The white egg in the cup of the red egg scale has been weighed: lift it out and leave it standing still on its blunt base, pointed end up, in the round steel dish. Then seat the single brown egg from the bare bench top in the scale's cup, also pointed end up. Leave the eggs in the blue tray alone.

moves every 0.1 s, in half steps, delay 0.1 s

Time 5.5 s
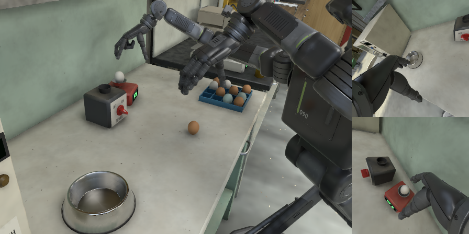C532 R462609543501598480403496475096t515488623i523606624m506606625r490540566l478539560e556594556 L525582423500600500594500534096t515512623i521394624m504394625r487393622l472396602e579549359

R460486481514492503500e455472459
R467478485516494503500e463468463
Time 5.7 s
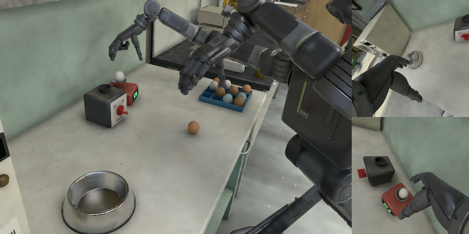C532 R457610541502599484404497472096t515488623i523606624m506606625r490540566l478539560e551591551 L525582423500600500594500534096t515512623i521394624m504394625r487393622l472396602e579549359

R473474488516494503500e467468465
R481472491514496503500e474468472
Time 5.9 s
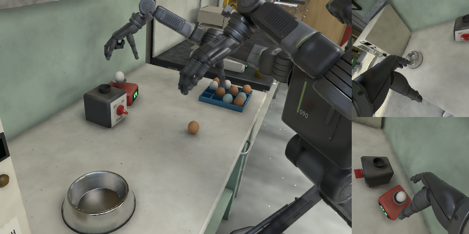C532 R454608540501599490405498469096t515488623i523606624m506606625r490540566l478539560e547588547 L525582423500600500594500534096t515512623i521394624m504394625r487393622l472396602e579549359

R488474495512496501500e484474475
R492476497510498501500e486474481
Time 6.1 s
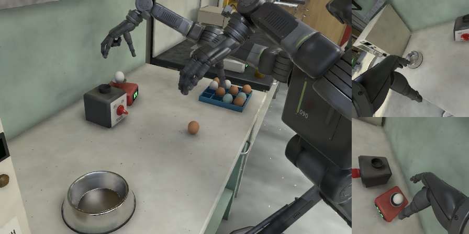C532 R451606539501600495405499468096t515488623i523606624m506606625r490540566l478539560e544585544 L525582423500600500594500534096t515512623i521394624m504394625r487393622l472396602e579549360

R494482498
R498486498504500502500
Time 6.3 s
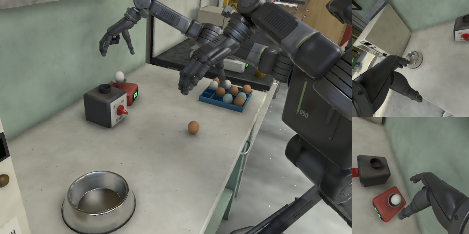C532 R450604539501600498406500467096t515488623i523606624m506606625r490540566l478539560e543583542 L525582423500600500594500534096t515512623i521394624m504394625r487393622l472396602e579549360

R502494498
hold
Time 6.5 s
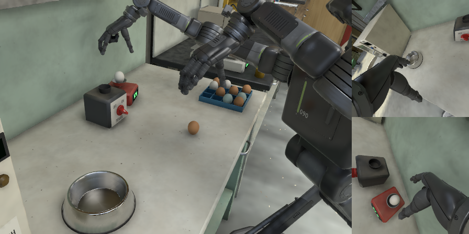C532 R449602539501600500406500467096t515488623i523606624m506606625r490540566l478539560e542581541 L525582423500600500594500534096t515512623i521394624m504394625r487393622l472396602e579549360

hold
hold
hold
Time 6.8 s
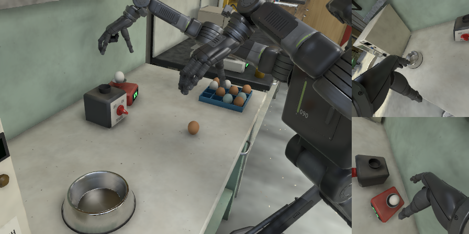C532 R449602539500600500406500467096t515488623i523606624m506606625r490540566l478539560e542581541 L525582424500600500594500534096t515512623i521394624m504394625r487393622l472396602e579549360

R506496498
R508494495
hold
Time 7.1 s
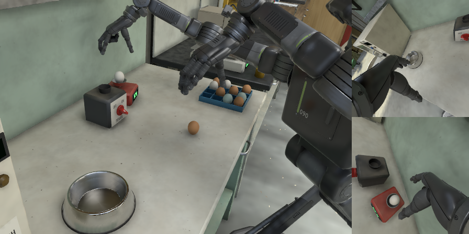C532 R449602539500600500406500467096t515488623i523606624m506606625r490540566l478539560e543581541 L525582424500600500594500534096t515512623i521394624m504394625r487393622l472396602e579549360

hold
hold
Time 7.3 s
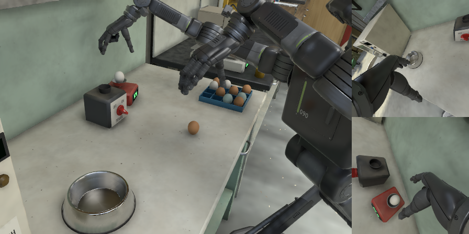C532 R450602539500600500406500467096t515488623i523606624m506606625r490540566l478539560e543582542 L525582424500600500594500534096t515512623i521394624m504394625r487393622l472396602e579549360

R502500500 L502502498
R502514498e489532491 L502516498e496514502
R502534498e481562487 L500534498e492532501
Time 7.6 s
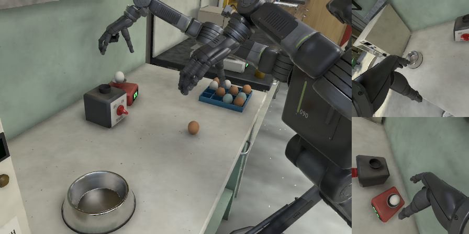C532 R449602539500600500406500467096t515488623i523606624m506606625r490540566l478539560e543582542 L525582423500600500594500534096t515512623i521394624m504394625r487393622l472396602e579549359

R502552498e481582487 L500550498e488546499
R500550498e483574491 L500548498e488544499
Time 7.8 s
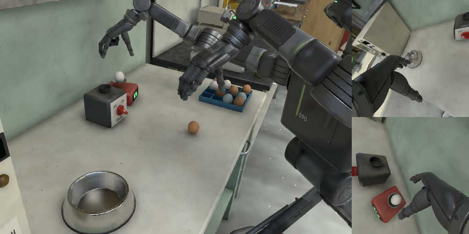C532 R449607539500600500406501467096t515488623i523606624m506606625r490540566l478539560e541588541 L524587423500600500594500534096t515512623i521394624m504394625r487393622l472396602e578552359

R502542498e485564493 L504542498e488540499
R506530498500500500500e487554493 L506532498e490536499
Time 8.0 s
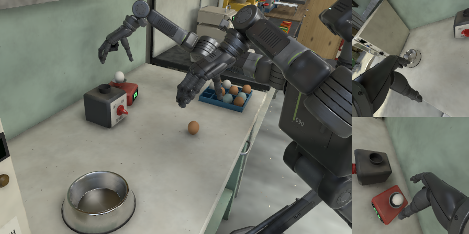C532 R449613539501600500406501467096t515488623i523606624m506606625r490540566l478539560e540596540 L524592423500600500594500534096t515512623i521394624m504394625r487393622l472396602e577557359

R508522499e485550491 L506526500e492532501
R506512500e481548487 L506514500e492528505
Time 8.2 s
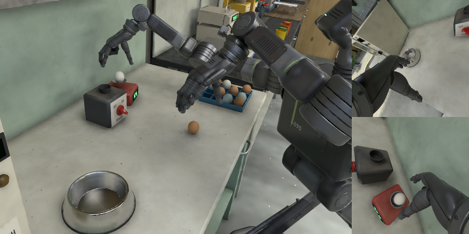C532 R449616539500600500406500467096t515488623i523606624m506606625r490540566l478539560e539602540 L524596423500600500594500534096t515512623i521394624m504394625r487393622l472396602e576560358

R504502500e487528487 L506502500
R504494498e495508492
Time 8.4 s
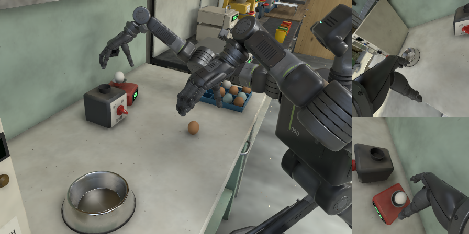C532 R449618539501600500406501467096t515488623i523606624m506606625r490540566l478539560e537607539 L524597423500600500594500534096t515512623i521394624m504394625r487393622l472396602e575563358

R506490500500500502500 L506494500
hold
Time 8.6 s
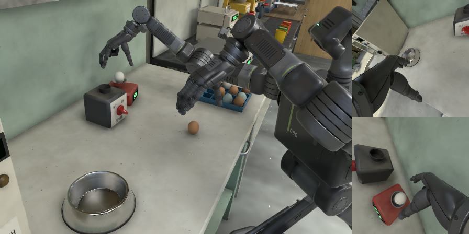C532 R449617539500600500406500467096t515488623i523606624m506606625r490540566l478539560e536608538 L524596423500600500594500534096t515512623i521394624m504394625r487393622l472396602e576564358

hold
R506520498t500503501i500494501m500497500 L500500498
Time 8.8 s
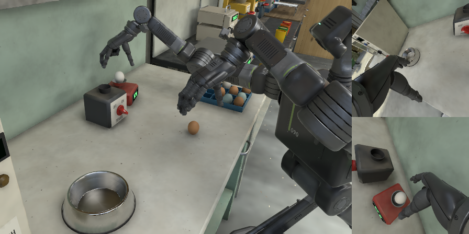C532 R450617539500600500406500467096t515488623i523606624m506606625r490540566l478539560e537608538 L525597424500600500594500534096t515512623i521394624m504394625r487393622l472396602e575563358

R508538497t500508501i500489501m500492500
R510550499t500512501i500486501m500488500
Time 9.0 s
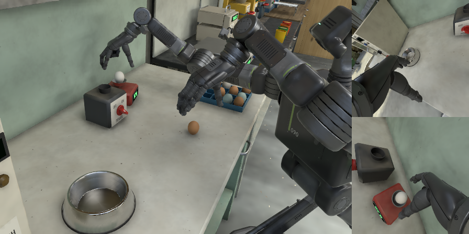C532 R450619539500600500406500467096t515489624i523601625m506604625r490540566l478539560e537609539 L525597423500600500594500534096t515512623i521394624m504394625r487393622l472396602e575564358

R506548498t500512500i501488500m500488500
R504540498t500511500i501489500m500488500
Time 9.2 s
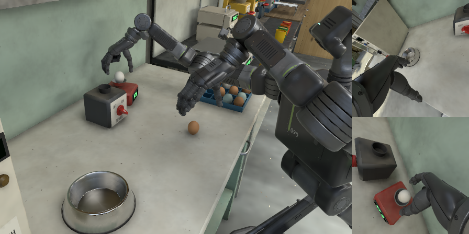C532 R451625539500600500406500467081t515498624i523592626m506596625r490540566l478539560e539613541 L525597423500600500594500534096t515512623i521394624m504394625r487393622l472396602e575564358

R502528498t500511500i500496500m500488500
R504514498i500496500m500495500
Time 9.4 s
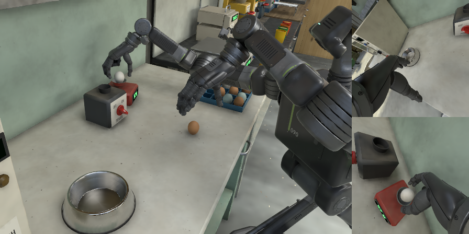C532 R451629539500600500406500467067t515505624i524585626m506589625r490540566l478539560e540616542 L525597424500600500594500534096t515512623i521394624m504394625r487393622l472396602e575564358

Rt500501500i499500500
Rt500508500i500495500m500497500r500500499l501500499
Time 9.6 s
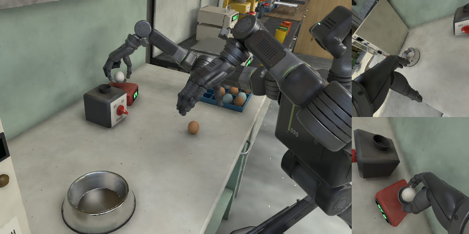C532 R451630539500600500406500467059t515510624i524584626m506585625r490540566l478539560e541617542 L525597423500600500594500534096t515512623i521394624m504394625r487393622l472396602e575564358

R502496500t500502500i500498500m500498500r499500500
Rt500507500i500497500m500496500r500500499
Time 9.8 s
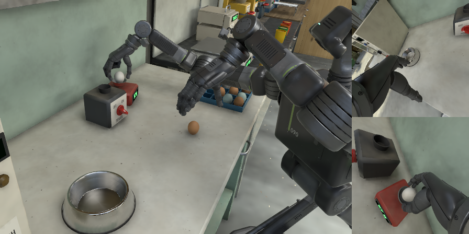C532 R451630539500600500406500467055t515513624i524582626m506583625r490540566l479539560e541617543 L525597423500600500594500534096t515512623i521394624m504394625r487393622l472396602e575564358

Rt500498500i500501500m500499500r500500501
Rt500504500i500495500m500495500
Rt500504500m500495500
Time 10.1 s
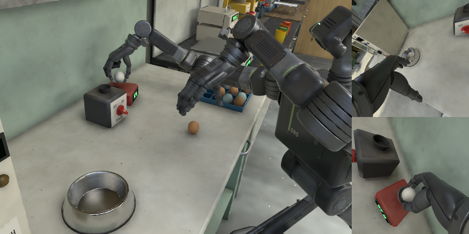C532 R451630539500600500406500467052t515515624i524581626m506582625r490540566l479539559e541617542 L525597423500600500594500534096t515512623i521394624m504394625r487393622l472396602e575564358

Ri500495500m500495500
Rt500504500i500494500m500495500
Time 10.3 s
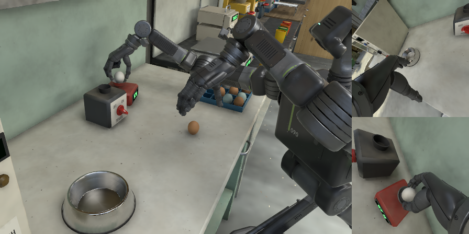C532 R451630539500600500406500467046t515516625i524578626m506578625r490540567l479539559e541617542 L525597423500600500594500534096t515512623i521394624m504394625r487393622l472396602e575564358

Rt500504500i500494500m500495500r500500499
Rt500504500i500494500m500495500
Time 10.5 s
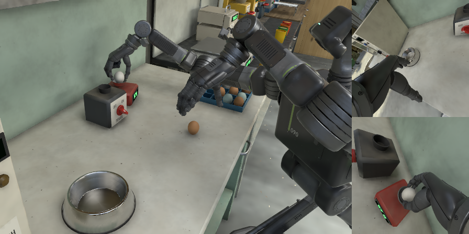C532 R451630539500600500406500467042t515519625i524575626m506575625r490540567l479539559e541617542 L525597423500600500594500534096t515512623i521394624m504394625r487393622l472396602e575564358

Rt500499500i500499500m500495500
Rt500502500i500498500m500499500
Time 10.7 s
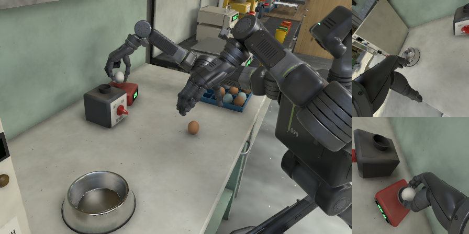C532 R451630539500600500406500467038t515520625i524572626m506573626r490540566l479539559e541617542 L525597423500600500594500534096t515512623i521394624m504394625r487393622l472396602e575564358

Rt500507499i500496499m500499499r500500499l500500499
Rt500509499r500500497l500500497
